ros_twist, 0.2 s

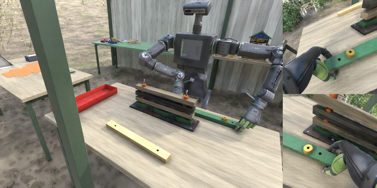R 376 76 801, 0 31 -95, 100 0 0, 64, tips 15 7 124, 24 86 125, 6 86 125, -10 40 66, -22 39 60. L 373 452 801, 0 -31 -95, -100 -1 0, 63, tips 15 -8 124, 24 -86 125, 7 -86 126, -10 -40 66, -21 -39 59. Base. Camera 1331 424 1399, -72 -52 -45, -59 81 0

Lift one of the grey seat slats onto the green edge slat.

right_twist: {linear: {x: 0.004, y: -0.004, z: 0.089}, angular: {x: 0.00, y: 0.00, z: 0.00}}
right_gripper: {position: 0.063}
right_thumb: {thumb_x: 0.000, thumb_y: 0.000, thumb_z: 0.000}
right_index: {index_x: 0.000, index_y: 0.000, index_z: 0.000}
right_middle: {middle_x: 0.000, middle_y: 0.000, middle_z: 0.000}
right_ring: {ring_x: 0.000, ring_y: 0.000, ring_z: 0.000}
right_little: {little_x: 0.000, little_y: 0.000, little_z: 0.000}
left_twist: {linear: {x: -0.001, y: -0.003, z: 0.086}, angular: {x: 0.00, y: 0.00, z: 0.00}}
left_gripper: {position: 0.063}
left_thumb: {thumb_x: 0.000, thumb_y: 0.000, thumb_z: 0.000}
left_index: {index_x: 0.000, index_y: 0.000, index_z: 0.000}
left_middle: {middle_x: 0.000, middle_y: 0.000, middle_z: 0.000}
left_ring: {ring_x: 0.000, ring_y: 0.000, ring_z: 0.000}
left_little: {little_x: 0.000, little_y: 0.000, little_z: 0.000}
cmd_vel: {linear: {x: 0.000, y: 0.000}, angular: {z: 0.00}}
